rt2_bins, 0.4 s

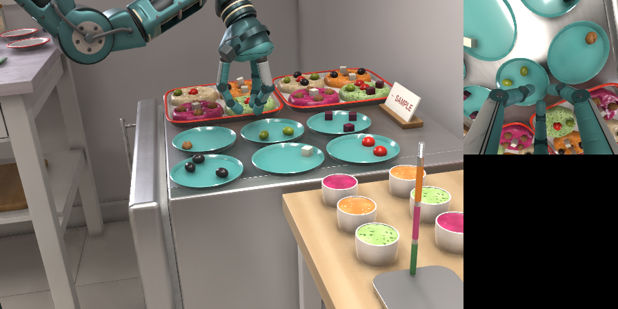R 501 200 910, -1 0 -100, -72 70 1, 24, tips 0 -20 153, 18 10 153, -17 10 152. Base. Camera 601 -752 1235, -14 90 -41, 99 11 -8

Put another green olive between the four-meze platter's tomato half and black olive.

0 146 102 122 130 128 103 212 128 128 128 128 128 128 128 128 128 128 128 128
